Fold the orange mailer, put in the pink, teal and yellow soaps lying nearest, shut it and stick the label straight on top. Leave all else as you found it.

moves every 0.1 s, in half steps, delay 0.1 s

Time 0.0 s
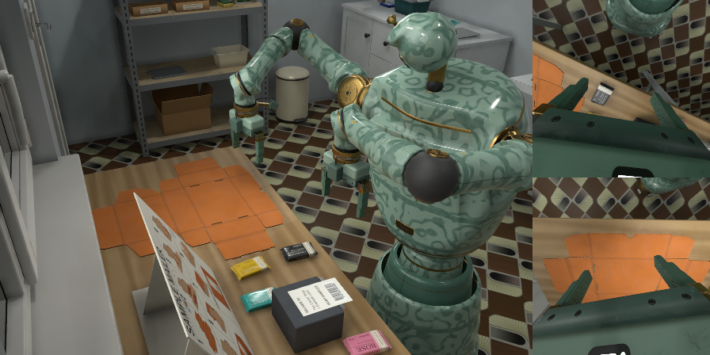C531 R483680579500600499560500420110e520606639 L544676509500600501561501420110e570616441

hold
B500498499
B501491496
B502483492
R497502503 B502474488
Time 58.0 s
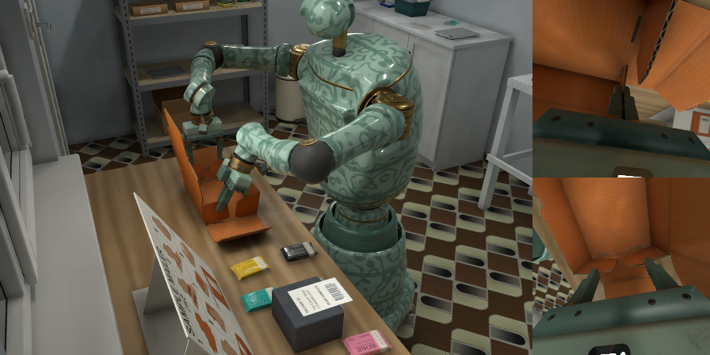C531 R450692593501600501407501462080e451630665 L463697536454587481540500408002e521632484

hold
hold
L500500500499502501528
R501514501
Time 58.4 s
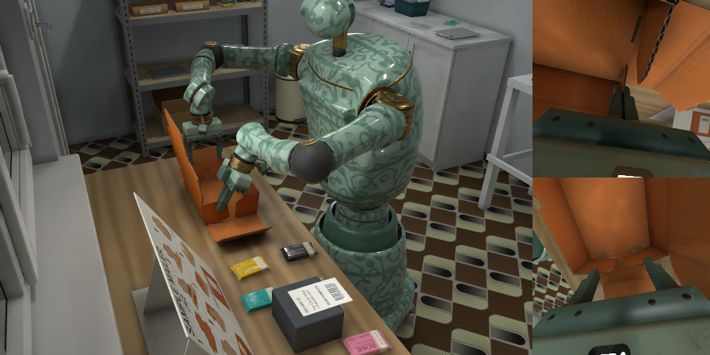C531 R450692592501600500407501462080e451630665 L463697536454587481540500408002e521632484

hold
hold
L501492501500500500500
L519460506504500501500
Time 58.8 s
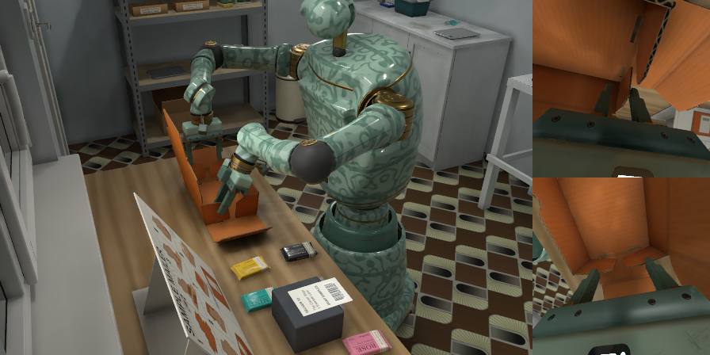C531 R450692592500600500407500462080e451630665 L463698536454586481539500408030e521632484

L537432507509502502493
L542446486514504505500
L536476460517502508479e583516440
L536494433522500509500
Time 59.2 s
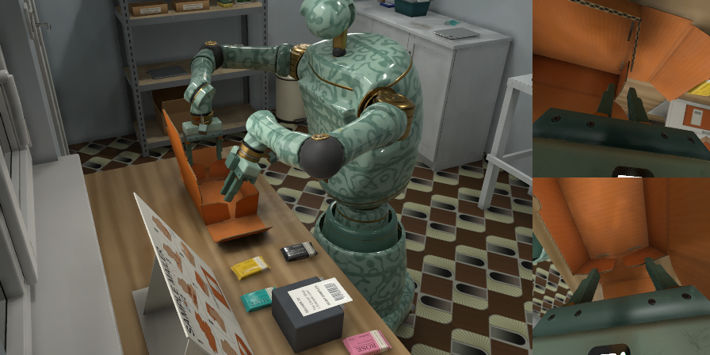C531 R450692592500600500407500462080e451630665 L469687536451586487537507407023e528628478

L541498416526500510500
L543500410526500510500
L541504410526500510492
L534516415525500509500
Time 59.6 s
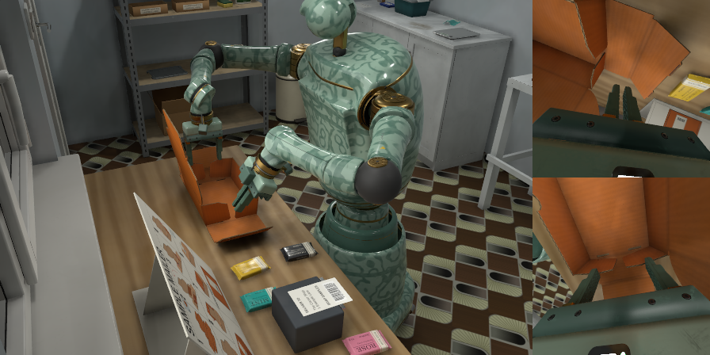C531 R450692592500600500408500462080e451630665 L479687516445583504535528411000e566635463

L528528421522498509500
L518548447515498508500
L509566478
L499572501
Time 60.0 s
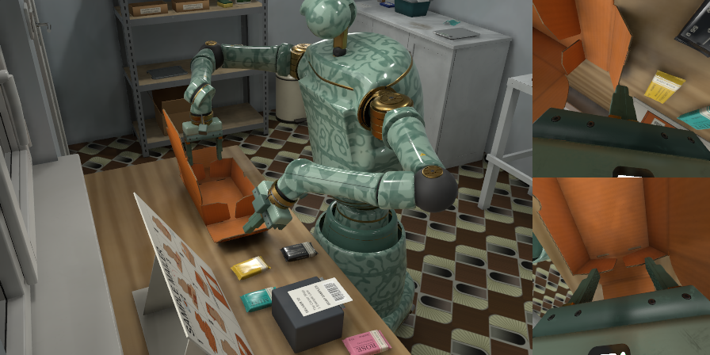C531 R450692592500600500408500462080e451630665 L484693502440579515534542416000e581637463

L495562512500500500500
L496536510
L499512504
hold
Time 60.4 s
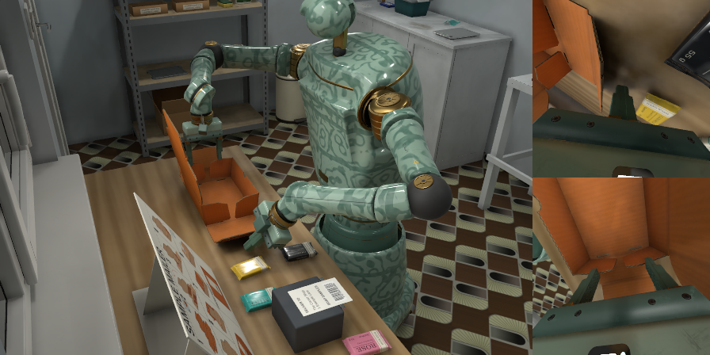C531 R450692592500600500408500462080e451630665 L483706504440578515534542416000e578642463

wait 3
L499498499
hold
L499498501
hold
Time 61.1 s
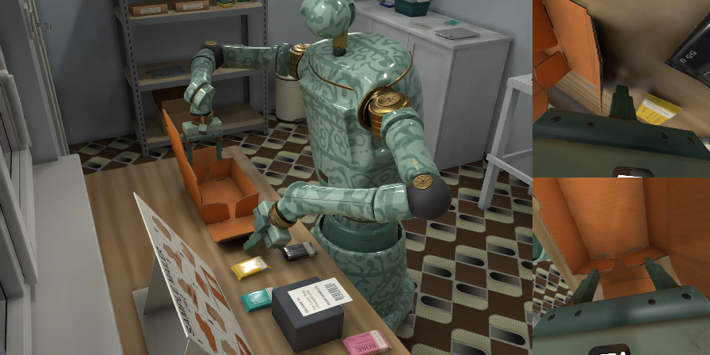C531 R450692592500600500408500462080e451630665 L483706503440578515534542416000e578642463

hold
L494500513
L488500532
L481498548
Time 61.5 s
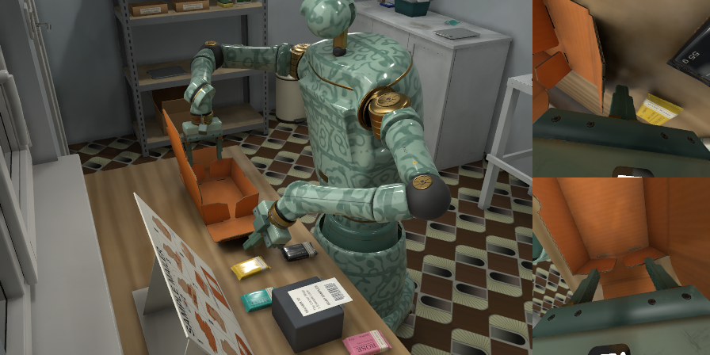C531 R450692592500600500408500462080e451630665 L482706506440578515534542416000e576643463

L477492555e446508503
L480472549503500500500
L486452536504500501510
L489444528506500503509
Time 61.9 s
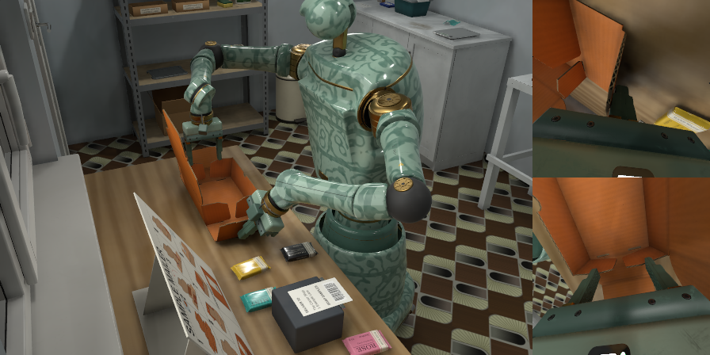C531 R450692592500600500408500462080e451630665 L479703515440578516534543416000e568643463

L488450532507502504514
L484460536509502502500
L484470539509500502514
L482478541
